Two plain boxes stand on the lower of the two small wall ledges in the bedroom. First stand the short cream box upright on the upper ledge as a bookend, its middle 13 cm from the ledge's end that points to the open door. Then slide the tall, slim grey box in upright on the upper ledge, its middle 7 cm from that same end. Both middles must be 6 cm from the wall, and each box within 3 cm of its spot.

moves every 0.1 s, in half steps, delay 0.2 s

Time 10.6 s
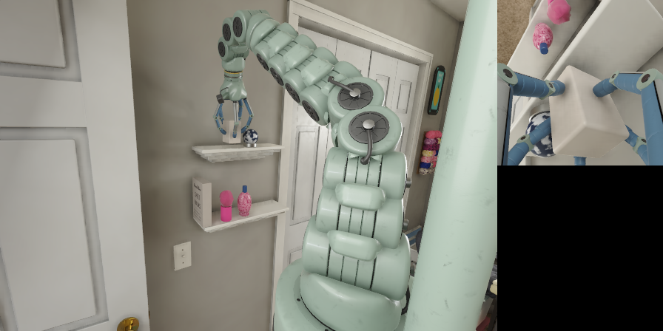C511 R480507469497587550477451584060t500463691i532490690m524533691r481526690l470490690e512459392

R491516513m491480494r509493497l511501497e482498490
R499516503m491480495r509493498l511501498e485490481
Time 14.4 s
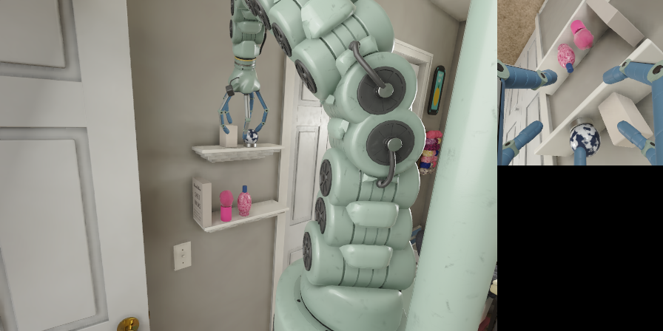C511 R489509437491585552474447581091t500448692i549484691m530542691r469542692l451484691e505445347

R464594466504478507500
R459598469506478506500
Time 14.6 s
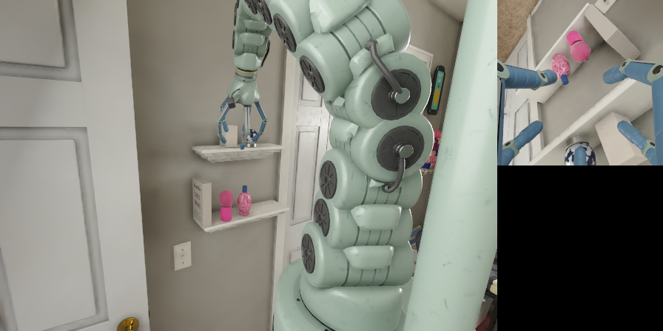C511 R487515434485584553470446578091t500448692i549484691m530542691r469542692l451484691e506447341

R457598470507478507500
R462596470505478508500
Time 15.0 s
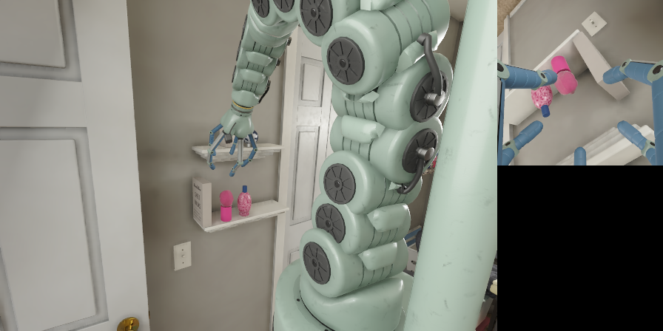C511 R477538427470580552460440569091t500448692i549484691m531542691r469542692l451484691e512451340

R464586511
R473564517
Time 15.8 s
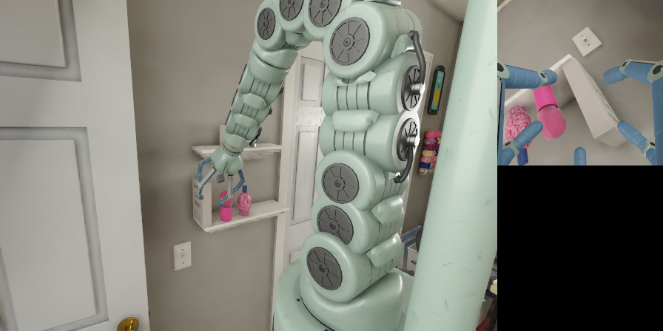C511 R470556430467579552457439566091t500448692i549484691m530542691r469542692l451484691e512457356

hold
R498498501
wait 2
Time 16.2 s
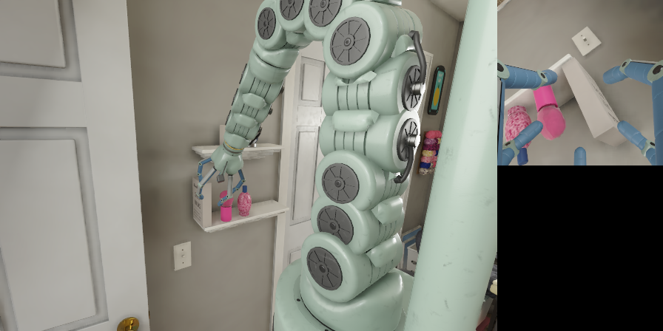C511 R469556430467579552457439566091t500448692i549484691m530542691r469542692l451484691e512457356

hold
R493504512
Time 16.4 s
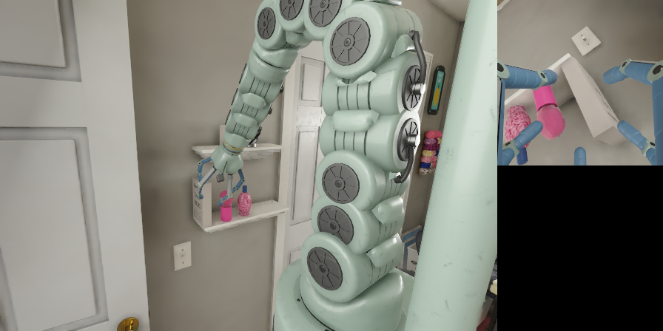C511 R469556430467579552457439566091t500448692i549484691m530542691r469542692l451484691e512457356

R486510523500498500500
R478516533
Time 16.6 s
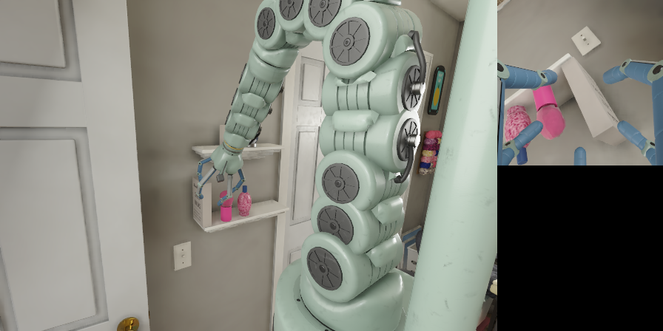C511 R469556431467579552457438566091t500448692i549484691m530542691r469542692l451484691e512457357

R476518537
R474516538
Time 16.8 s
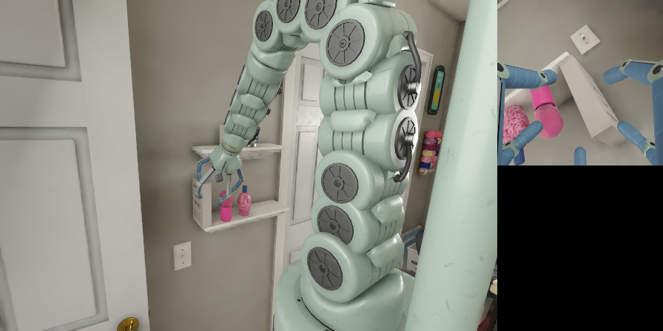C511 R467557433466579551457439566091t500448692i549484691m530542691r469542692l451484691e510458361

R476512540
R477514538
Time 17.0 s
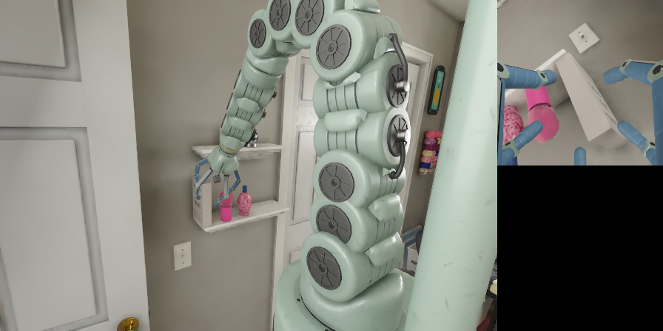C511 R464559438467579551457439566091t500448692i549484691m530542691r469542692l451484691e507460365

R478514536t500503500i497501500m498498500r502498500l503501500
R481512529t500505500i495502500m497496500r503496500l505502500
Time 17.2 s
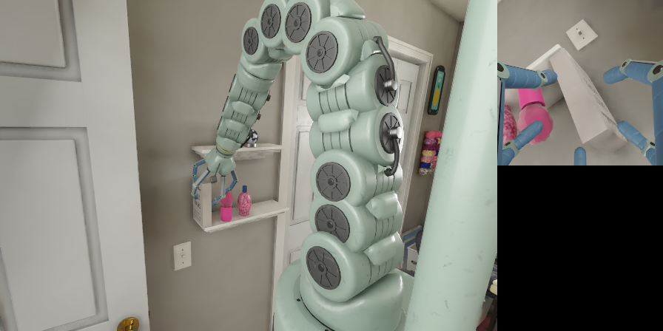C511 R462560442467579551457439566091t500448692i549484691m530542691r469542692l451484691e504461369

R485508524t500505500r503496500
R491504513t500505500i496501500m497496500r503496500l505502500
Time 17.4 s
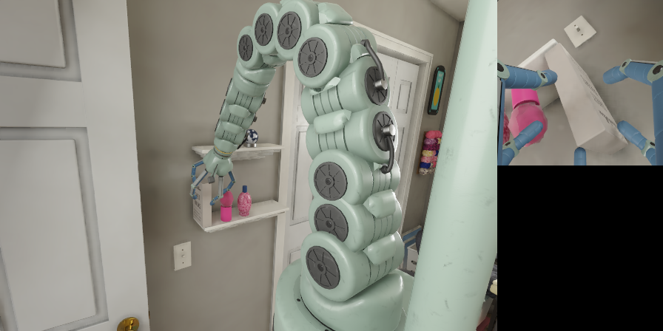C511 R459562446467579551457439566086t500451692i547485692m529540691r471540692l453485691e502463372

R498500504t500503499i495501499m497496499r503496499l504501499
Rt500509498i488504498m493490498r507490498l511504498
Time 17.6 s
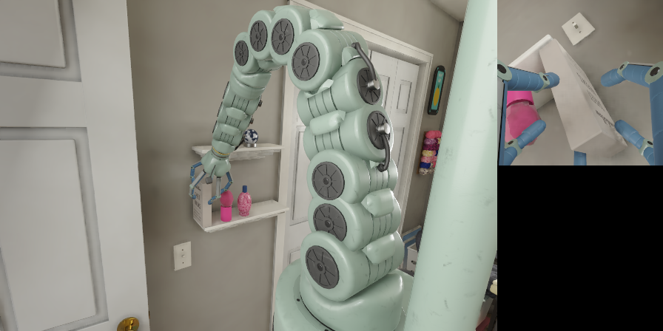C511 R458563447467579551457439566082t500453692i544486692m528538691r472538692l455485691e501464373

Rt500502500i498501500m499499500r501498500l502501500
Rt500498501i503499501m502502501r498502501l497499501
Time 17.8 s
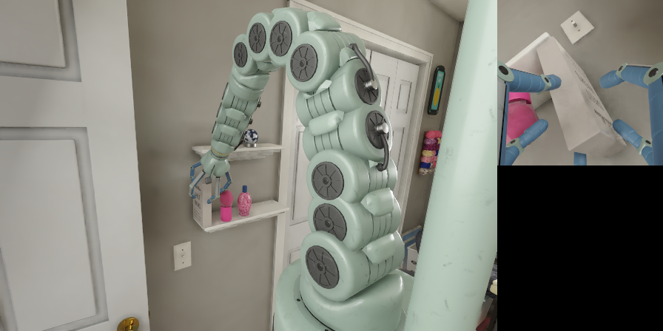C511 R458562448466579551457439566071t500458691i539487690m524534690r476534691l460487690e501464373

hold
hold
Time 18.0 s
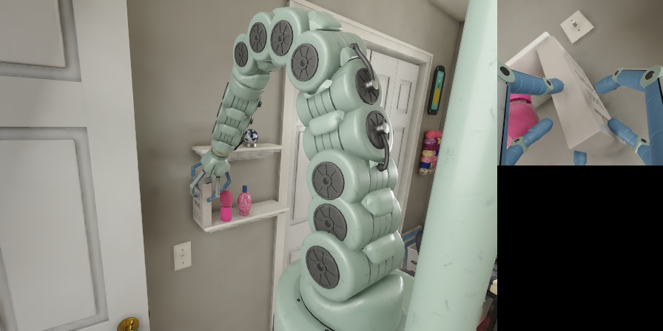C511 R458563448466579551457439566072t500458691i539487691m525534691r475534691l460487691e501464373

R502502499
hold
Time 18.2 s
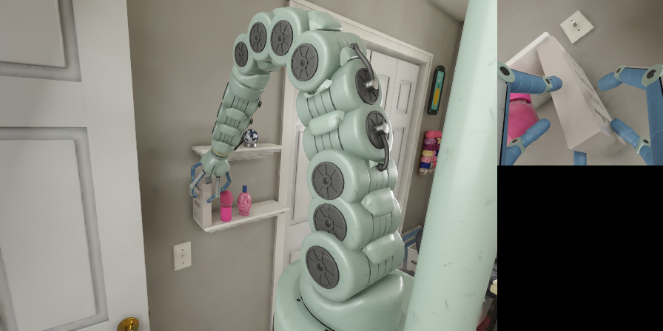C511 R458563448466579551457438566075t500456692i541487691m526535691r474535692l458486691e501464373

hold
hold
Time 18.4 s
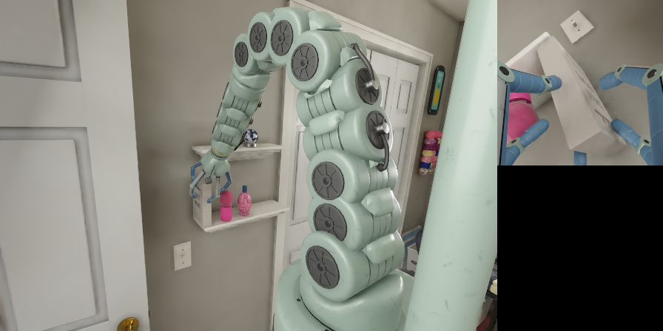C511 R458563447466579551457438566075t500456692i542486691m526536691r474536692l458486691e502464373

Rt500506500i495502500m497496500r503495500l505502500
Rt500512500i489503500m494491500r507491500l510503500
Rt500513500i489504500m493491500r507490500l511504500
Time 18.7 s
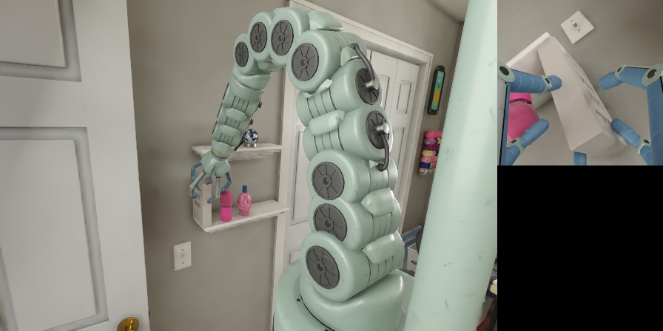C511 R458563447466579551457438566069t500460692i539487692m524533691r476533692l460487691e502464373

Rt500513500i488504500m500500501r501499500l511504500
Rt500512500i489504500m501502500r499501499l511504500
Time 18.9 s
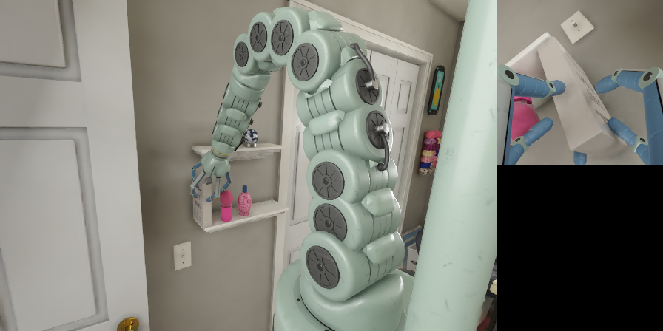C511 R458563448466579552457438566058t500468692i531490691m522531692r478530692l468490691e502464373

R500500500t500502499i495502500m499498499r502497499l506502500
Rt500502498i496501498m491489497r509489497l504501498
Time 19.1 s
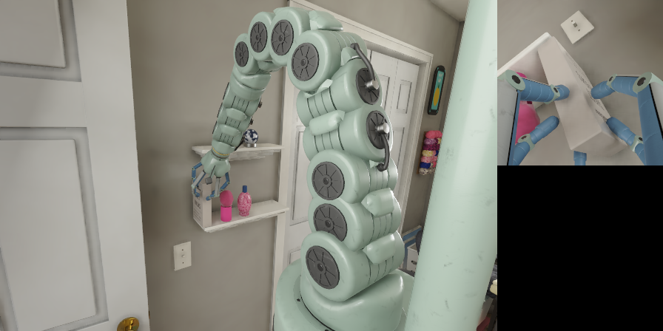C511 R458563447466579551457439566057t500474692i525492692m523532692r477531692l473491691e502464373

Rt500507496i490503495m488484495r512484495l509503495
Rt500513496i485505494m486481494r514481494l514504494
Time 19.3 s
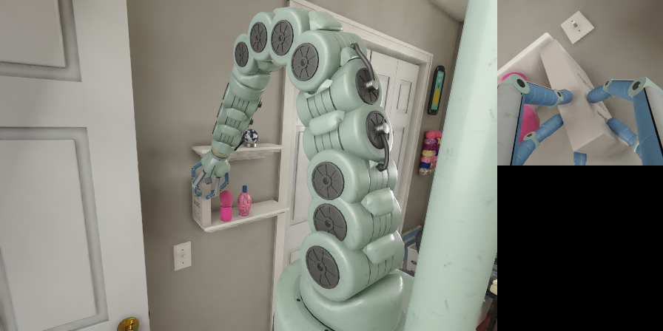C511 R458563447466579551457439566054t500474691i523492691m522530691r479529692l477492691e502464373

Rt500510497r514481494
Rl511504496
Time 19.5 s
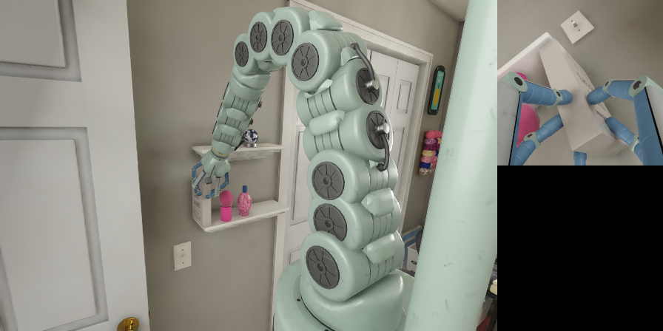C511 R458563447466579551457439566050t500477690i521493690m521529691r480528691l479493689e502464373

Rr513482494
Re510498505
Ri488504495
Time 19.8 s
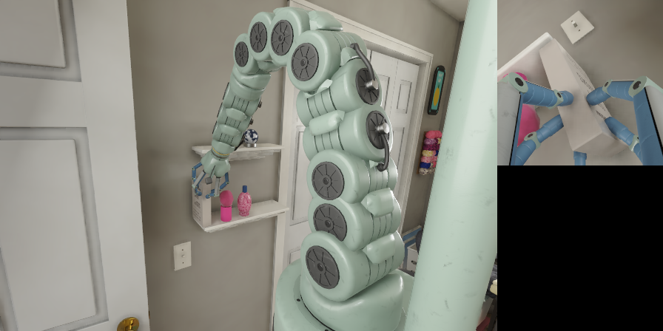C511 R458563447466579551457439566049t500477690i521493690m521529691r480528691l479493689e502464373

Re513498509
hold
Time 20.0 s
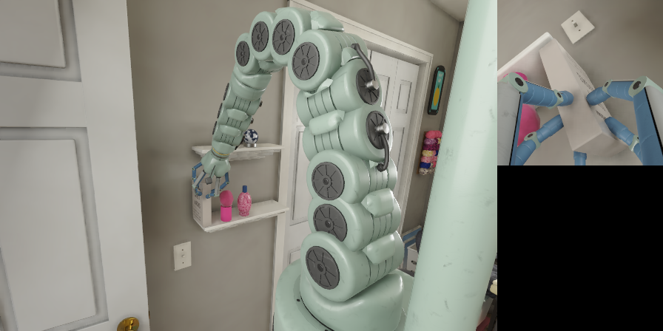C511 R458563448466579551457439566050t500477690i521493690m521529691r480528691l479493689e503464374

Re507500507
hold
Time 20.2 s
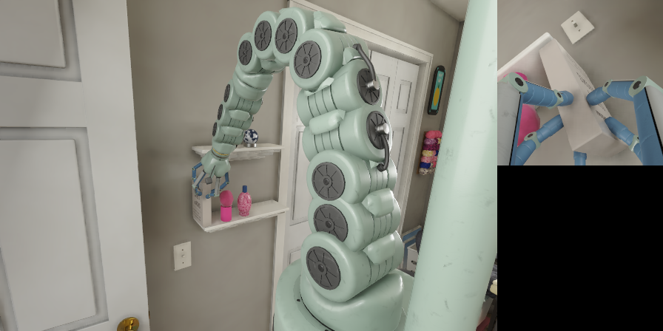C511 R458563447466579551457439566049t500477690i521493689m521529691r480528691l479493689e504464375

Re510498505
hold
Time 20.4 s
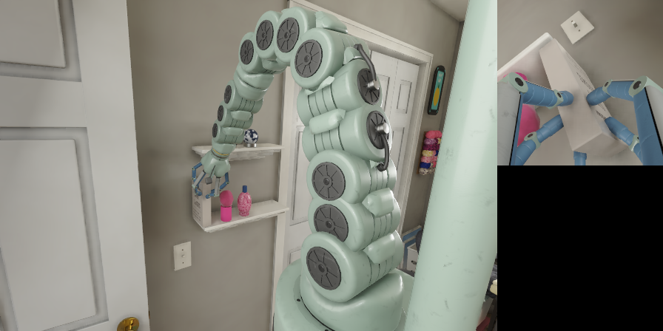C511 R458563447466579551457439566049t500477690i521493689m521529691r480528691l479493689e505463375

Re512500507
Ri488505496m487483494r514482494l510504497
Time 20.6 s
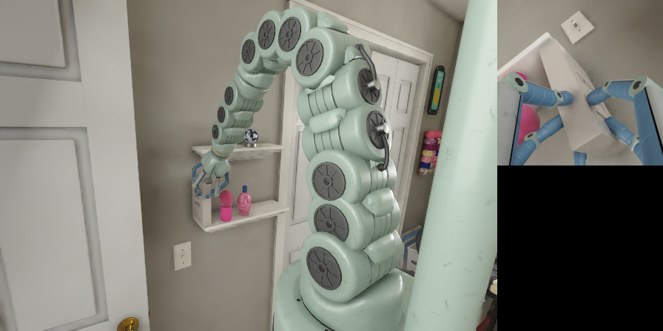C511 R458563447466579551457439566049t500477690i521493689m521529691r480528691l479493689e505463376

Re510500505
Ri488505496m487483494r514482494l510505497
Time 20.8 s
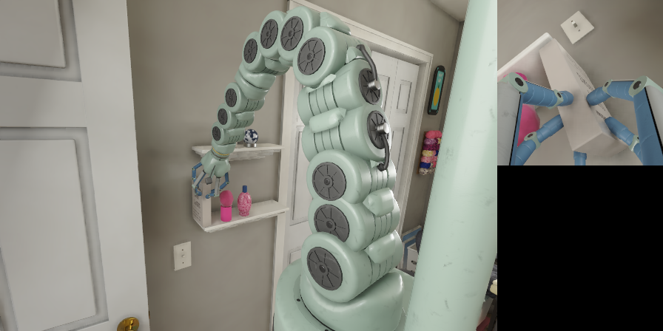C511 R458563447466579551457439566049t500477690i521493690m521529691r480528691l479493689e506463377

R502498499i488505495m486483494l510505496e512498504
R506486491i488505495m486483494l510505496e518490495
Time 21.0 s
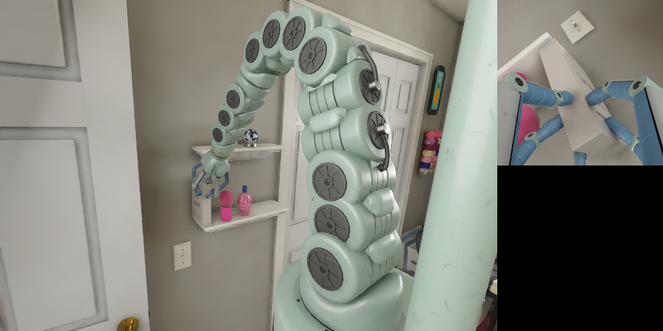C511 R458563447466579551457439566049t500477690i521493690m521529691r480528691l479493689e507463377

R513476480i488505495m486483494r514482493l510505496e525482479
R526470459i489505496m486483494r514482494l510505497e531476459
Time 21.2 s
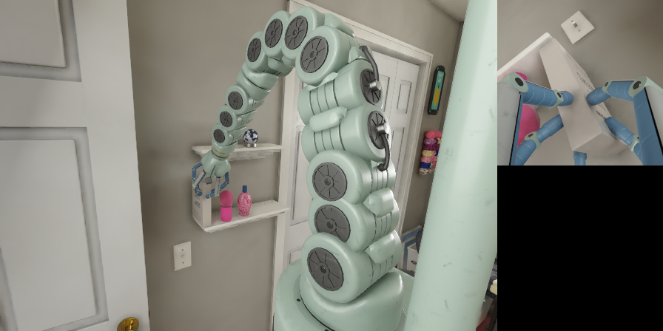C511 R459562447466579551457439566049t500477690i521493690m521529691r480528691l479493689e509463377

R539468442i489505496m486483494r514482494l510505497e539470442
R548464426i489505496m486483494r514482494l510505497e551466427
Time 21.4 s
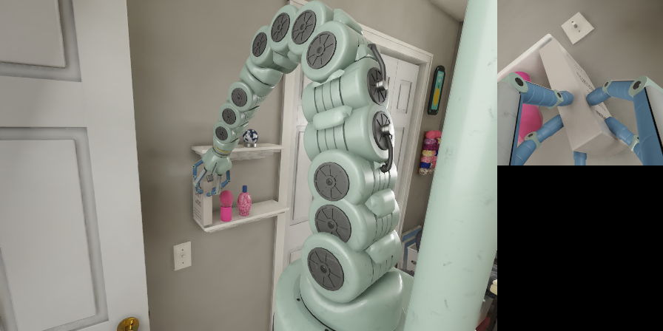C511 R461559443466579551457438566049t500477690i521493690m521529691r480528691l479493689e512460373

R554460418500500500500i489506496m486483494r514482493l510505496e564466418
R555448419i489506496m486483494r514482493l510505496
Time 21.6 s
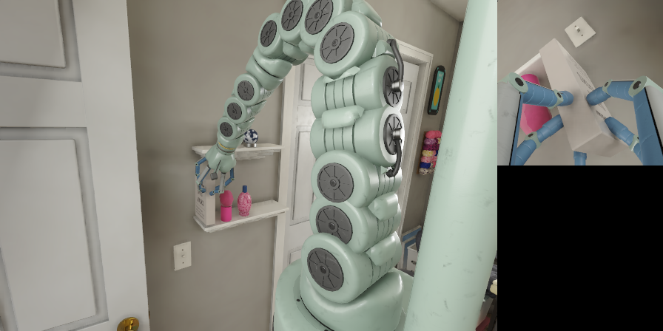C511 R466555435466579552457438566049t500477690i521493690m521529691r480528691l479493690e517457365

R553436430i489506496m486483494r514482493l510505496
R542414459i489506496m486483494r514482494l510505496
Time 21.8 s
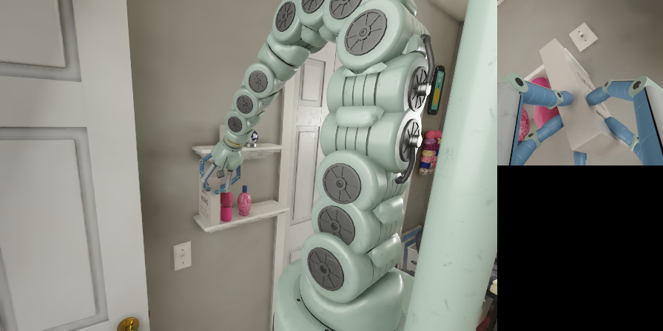C511 R474548425466578553457437565049t500477690i521493690m521529691r480528691l479493690e525453356

R536402482495500496500i489506496m486483494r514483494l510505496
R527392504i489506496m486483494r514483493l510506496
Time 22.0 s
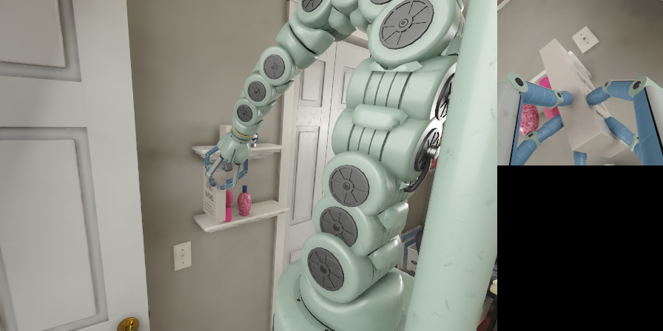C511 R477541421466578552457437565049t500477690i521493690m521529691r480528691l479493689e534450349

R520390516496500498500i489506496m486483494r515483493l510506496
R519386519i489506496m486483494r515483494l509506497
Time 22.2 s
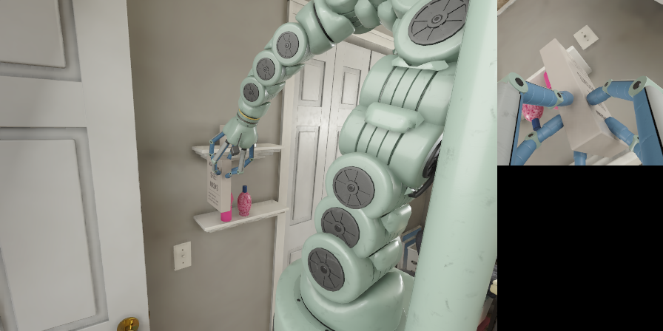C511 R480531421467579551457439566049t500477690i521493690m521529691r480528691l479493689e542448349

R519386519498500497500i489506496m486483494r515483494l509506497
R519386519i489506495m486483493r515483493l509506496
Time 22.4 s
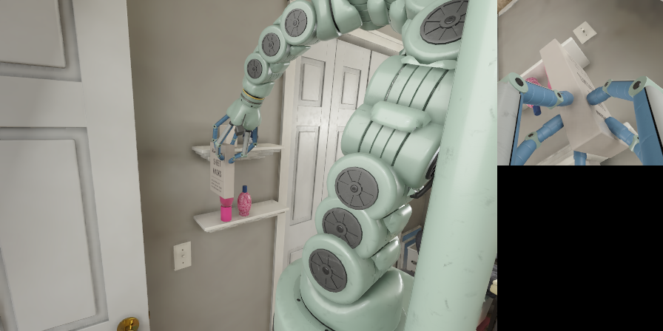C511 R482519423467580550456440567049t500477690i521493690m521529691r480528691l479493690e547445350

R515390519499502498500i489506496m486483494r515483493l510506496
R515394516499502498500i489506496m486483494r515483493l510506496
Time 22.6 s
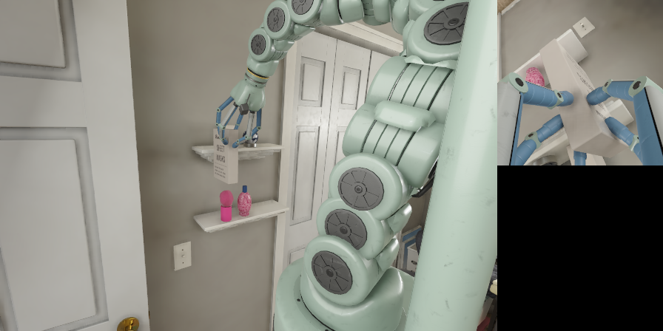C511 R485504425468581549456441568049t500477690i521493690m521529691r480528691l479493690e549442351

R514404515499500498500i489506496m486483494r515483493l510506496
R510426512i489507496m486483494r515483493l509506496
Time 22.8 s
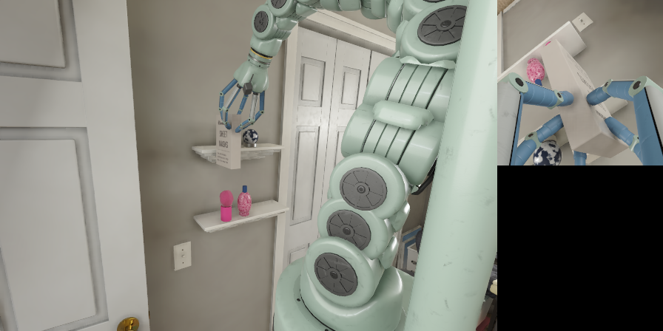C511 R487493427468581548456442568049t500477690i521493690m521529691r480528691l479493690e549439352

R505452508i489507496m486483494r515483493l509506496
R501474502i489507496m486483494r515483493l509506496
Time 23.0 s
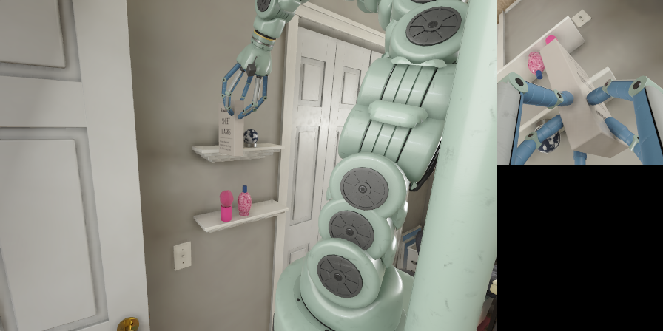C511 R488488428468582548455442568049t500477690i521493690m521529691r480528691l479493689e548437353

Ri489507496m486483494r515483494l509506497
R498500501i489507496m486483494r515483494l509506497
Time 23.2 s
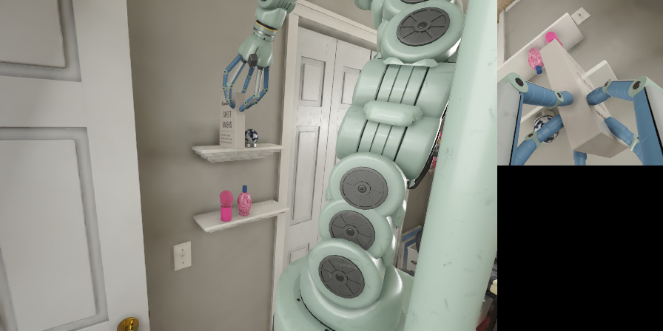C511 R488485428468582548455442568049t500477690i521493690m521529691r480528691l479493689e547436353

Ri489507496m486483494r515483494l509506497
Rt500508498i489507496m486483494r515483493l509506496
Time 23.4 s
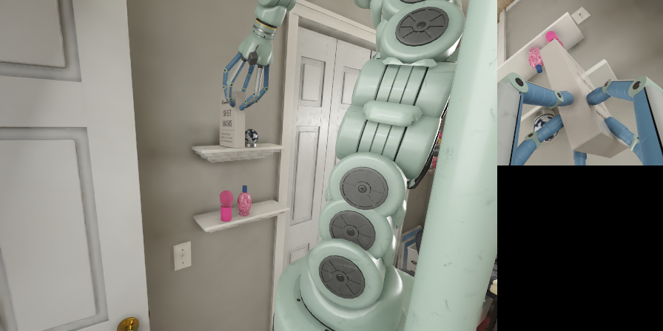C511 R488485428468582549455442568049t500477690i521493690m521529691r480528691l479493690e546436353

Ri489507496m486483494r515483493l509506496
R495502510i489507496m486483494r515483493l509506496
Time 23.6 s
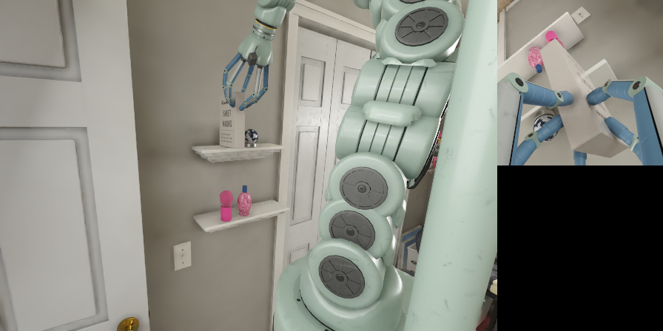C511 R488485428468582549455442568049t500477690i521493690m521529691r480528691l479493690e546436353

R486504523501502502500i489507496m486483494r515483493l509506496
R473508543504502502500i489507495m486483494r515483493l509506496
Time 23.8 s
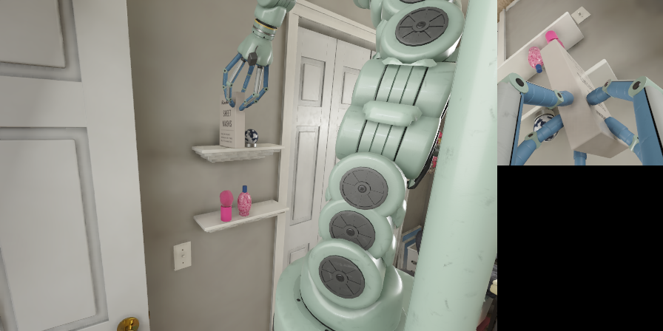C511 R488485429468581549455442568049t500477690i521493690m521529691r480528691l479493689e546436354

R464510559506502501500i489507495m486483494r515483493l509506496
R458510565504502502500i489507496m486483494r515483493l509506497
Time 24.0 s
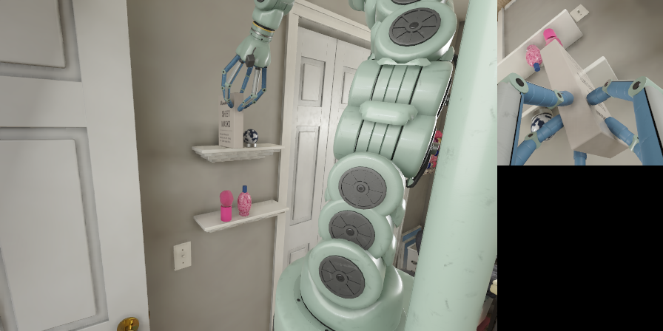C511 R484486435468581550456441568049t500477690i521493690m521529691r480528691l479493689e543437357

R457506566i490507496m485483494r515483493l509506497
R457504563i490507496m485483494r515483493l509506497
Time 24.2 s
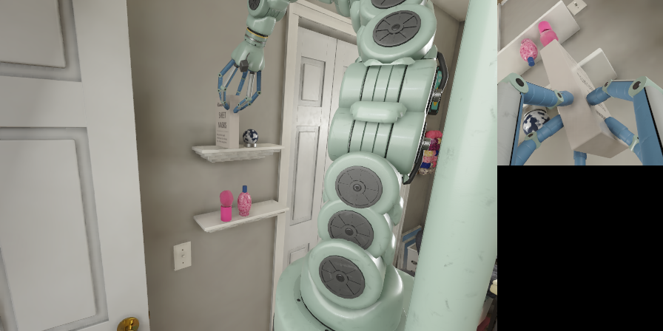C511 R480487442468581550457441568049t500477690i521493690m521529691r480528691l479493689e538438362

R459502562i490507496m485483494r515483493l509507496
R467504552i490507496m485483494r515483493l509507496
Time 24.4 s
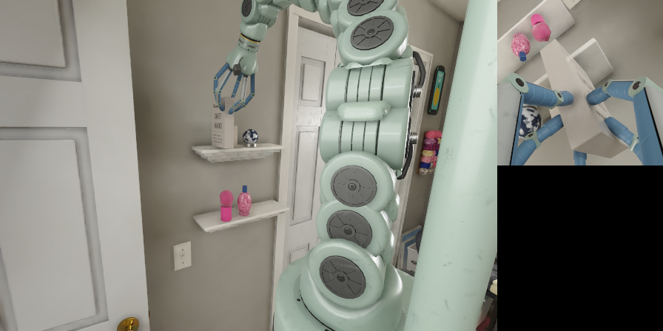C511 R476487447468580550457441568049t500477690i521493690m521529691r480528691l479493690e531439367

R476506537t500507497i490507496m485483494r515483493l509507496
R485504521i490507496m485483494r515483493l509507497
